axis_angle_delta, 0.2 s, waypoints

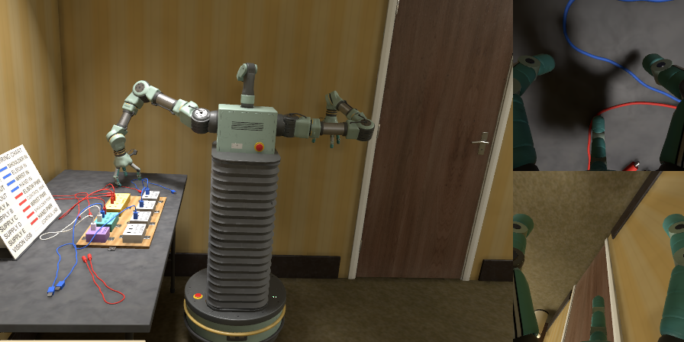R 232 -474 274, 0 0 -100, 100 0 0, 142, tips 0 -82 147, 71 41 147, -71 41 147. L 182 594 35, 24 -19 -95, -16 -98 16, 105, tips 0 61 146, 52 -30 146, -52 -30 147. Base. Camera -1948 150 719, 96 -11 -27, -9 -99 7

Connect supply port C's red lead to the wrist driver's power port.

right position: 0.0 0.0 0.0
left position: 3.1 3.3 0.0; rotation: 0.48 -0.87 0.13 0.2; gripper: 10.5; thumb: 0.0 0.0 0.0; index: 0.0 0.0 0.0; middle: 0.0 -0.1 0.0
base: 0.0 0.0 0.0
